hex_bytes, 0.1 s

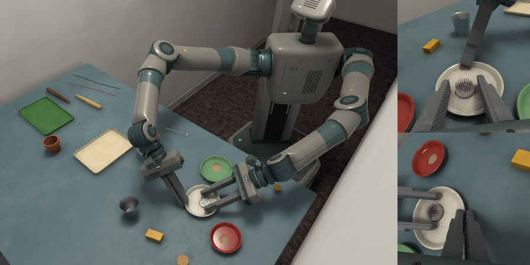R -55 811 489, 45 80 -39, -88 46 -9, 4. L 20 810 489, -87 47 -15, -17 0 99, 47. Camera 836, 0 71 70, 100 1 0

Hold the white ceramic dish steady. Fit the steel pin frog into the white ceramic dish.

800800800800800800FF38738027B37EA80A814A1F
